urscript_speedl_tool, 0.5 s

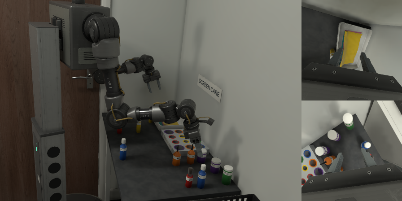R 269 644 1148, 38 92 -3, -8 0 -100, 56. L 73 598 1849, 33 94 9, 91 -35 23, 55. Base. Camera 797, 3 34 94, 100 -7 0

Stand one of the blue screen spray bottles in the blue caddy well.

speedl(in_tool([-0.015, 0.099, 0.052, -0.05, -0.02, 0.11]), a=5) # right
rq_move(124) # right
speedl(in_tool([0.000, 0.000, 0.000, 0.00, 0.00, 0.00]), a=5) # left
rq_move(127) # left
set_base([0.000, 0.000, 0.000])
